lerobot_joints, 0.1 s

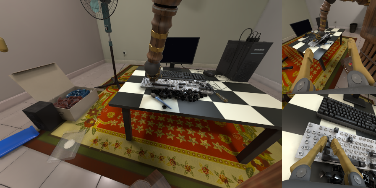R joints 103 6 -6 84 -131 -36 -15, 579 -430 459, 58 -57 -59, -70 -71 0, 12. L joints 115 33 29 86 38 -72 57, 453 104 691, -20 -97 -12, -98 19 12, 100. Torso joints 33. Camera 139 -48 700, 71 -46 -53, -54 -84 0
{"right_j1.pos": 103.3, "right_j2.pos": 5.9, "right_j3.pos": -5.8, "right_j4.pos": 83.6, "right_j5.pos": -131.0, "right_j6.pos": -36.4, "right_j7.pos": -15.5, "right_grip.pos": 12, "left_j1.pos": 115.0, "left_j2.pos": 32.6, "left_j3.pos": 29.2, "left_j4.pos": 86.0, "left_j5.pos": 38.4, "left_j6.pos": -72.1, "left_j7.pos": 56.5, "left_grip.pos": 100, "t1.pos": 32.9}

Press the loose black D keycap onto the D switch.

{"right_j1.pos": 102.9, "right_j2.pos": 6.0, "right_j3.pos": -5.8, "right_j4.pos": 83.1, "right_j5.pos": -130.9, "right_j6.pos": -36.4, "right_j7.pos": -15.5, "right_grip.pos": 10, "left_j1.pos": 114.9, "left_j2.pos": 32.6, "left_j3.pos": 29.2, "left_j4.pos": 85.9, "left_j5.pos": 38.4, "left_j6.pos": -72.1, "left_j7.pos": 56.5, "left_grip.pos": 100, "t1.pos": 33.3}
